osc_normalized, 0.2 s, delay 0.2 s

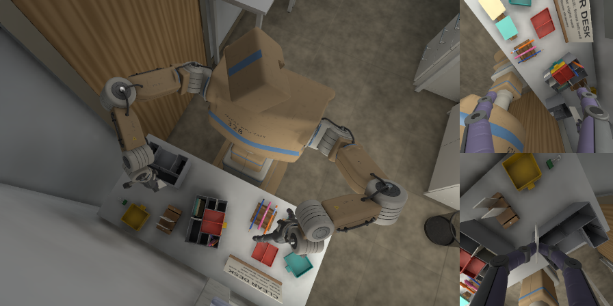R 421 -269 225, -1 0 -100, -60 -80 0, 0, tips 0 -5 144, 0 7 145. L 370 213 384, -9 -27 -96, 90 -43 3, 126, tips 0 75 146, 0 -74 147. Base. Camera 477 105 1316, -27 -14 -95, -46 89 0

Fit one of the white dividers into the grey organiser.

[-0.130, -0.142, -0.007, 0.002, -0.007, 0.404, 1.00, 0.000, 0.000, 0.000, 0.000, 0.000, 0.000, 0.000, 0.000, 0.000, 0.000, 0.000, 0.000, -1.00, 0.000, 0.000, 0.000, 0.000, 0.000, 0.000, 0.000, 0.000, 0.000]
